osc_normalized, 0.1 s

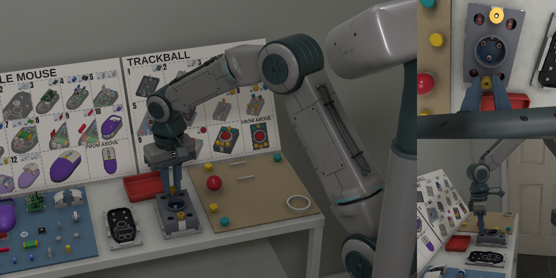R 597 114 885, 0 0 -100, 12 99 0, 17. Camera -543 784 1857, 70 -47 -54, -57 -82 -2

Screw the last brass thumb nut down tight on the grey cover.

[0.000, 0.000, 0.000, 0.000, 0.000, -0.260, 1.00]
